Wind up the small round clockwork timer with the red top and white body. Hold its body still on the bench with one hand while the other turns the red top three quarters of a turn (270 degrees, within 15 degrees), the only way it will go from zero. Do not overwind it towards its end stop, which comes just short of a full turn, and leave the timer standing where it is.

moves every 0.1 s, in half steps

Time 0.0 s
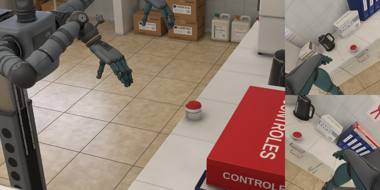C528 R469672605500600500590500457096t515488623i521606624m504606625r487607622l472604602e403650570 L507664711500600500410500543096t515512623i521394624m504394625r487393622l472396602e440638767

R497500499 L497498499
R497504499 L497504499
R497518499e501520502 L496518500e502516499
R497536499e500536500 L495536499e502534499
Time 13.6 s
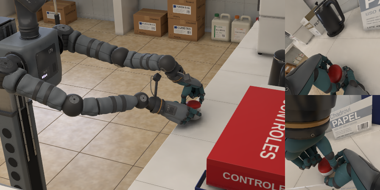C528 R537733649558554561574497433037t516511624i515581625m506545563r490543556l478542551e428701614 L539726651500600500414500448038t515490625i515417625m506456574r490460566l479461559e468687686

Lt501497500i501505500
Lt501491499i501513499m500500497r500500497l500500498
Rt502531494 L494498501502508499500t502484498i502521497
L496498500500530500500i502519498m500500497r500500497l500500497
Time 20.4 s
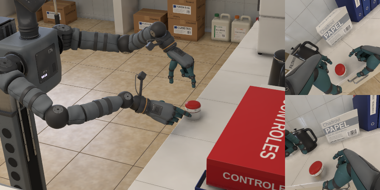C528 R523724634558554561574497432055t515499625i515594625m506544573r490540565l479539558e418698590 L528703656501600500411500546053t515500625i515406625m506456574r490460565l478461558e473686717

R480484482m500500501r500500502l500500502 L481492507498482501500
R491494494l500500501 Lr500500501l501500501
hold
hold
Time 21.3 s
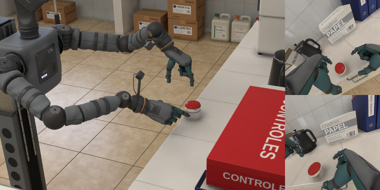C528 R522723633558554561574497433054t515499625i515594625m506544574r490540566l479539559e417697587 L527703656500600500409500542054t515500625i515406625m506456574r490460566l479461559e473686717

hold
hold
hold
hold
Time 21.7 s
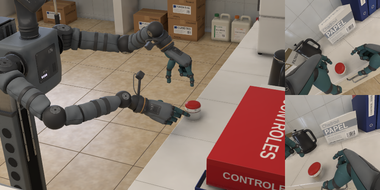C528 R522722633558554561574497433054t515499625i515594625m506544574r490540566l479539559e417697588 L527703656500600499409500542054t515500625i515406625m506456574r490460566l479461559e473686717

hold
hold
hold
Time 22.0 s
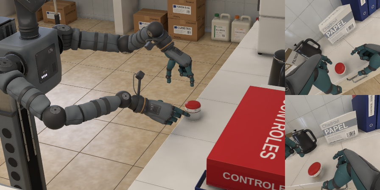C528 R522722633558554561574497433054t515499625i515594625m506544574r490540566l479539559e417697588 L527703656500600499409500542054t515500625i515406625m506456574r490460566l479461559e473686717

hold
hold
hold
hold
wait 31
done
